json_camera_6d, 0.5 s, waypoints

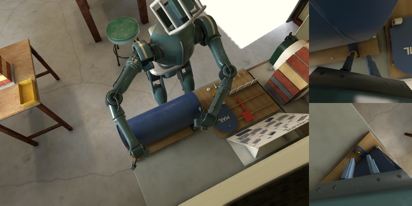R -86 307 1183, -1 28 96, -99 -13 2, 36. L 296 147 1259, -4 26 96, 100 1 4, 36. Base. Camera 2023, -9 -48 -87
{"right": {"position": [-0.086, 0.307, 1.183], "rotation": [-0.128, 0.952, -0.277, -0.992, -0.127, 0.025], "gripper": 0.036}, "left": {"position": [0.296, 0.147, 1.259], "rotation": [0.004, -0.965, 0.263, 0.999, 0.014, 0.036], "gripper": 0.036}, "base": [0.000, 0.000, 0.000]}

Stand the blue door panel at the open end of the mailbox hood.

{"right": {"position": [-0.111, 0.209, 1.001], "rotation": [-0.173, 0.748, -0.640, -0.966, -0.002, 0.259], "gripper": 0.036}, "left": {"position": [0.484, 0.127, 1.244], "rotation": [-0.468, -0.776, 0.422, 0.882, -0.387, 0.268], "gripper": 0.024}, "base": [0.000, 0.000, 0.000]}
